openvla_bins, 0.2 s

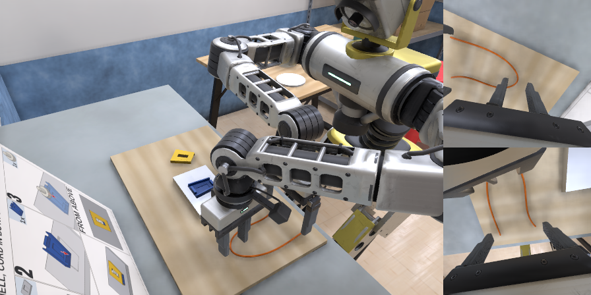R 133 130 677, 0 80 60, -57 -49 66, 103. L 22 177 615, 1 80 59, -76 39 -52, 38. Base. Camera 555, -1 -80 -60

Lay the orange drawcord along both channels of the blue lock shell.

128 138 135 128 128 128 239 128 137 135 129 127 128 49 128 128 128
